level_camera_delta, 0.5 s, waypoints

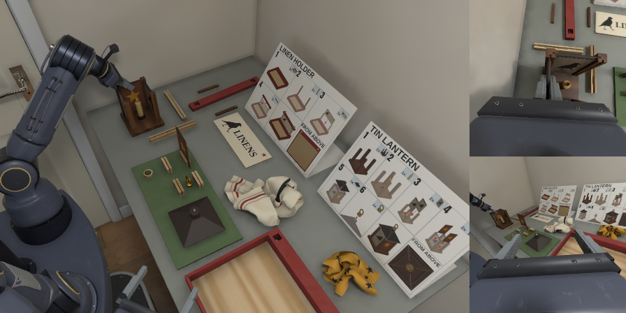R -140 779 308, 36 18 92, 93 5 -37, 110. L -395 917 1124, 52 80 30, 50 0 -87, 6. Base. Camera 1860, 0 76 65, 100 0 0

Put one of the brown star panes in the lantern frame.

R500500500500500500500 L500501501500500500517
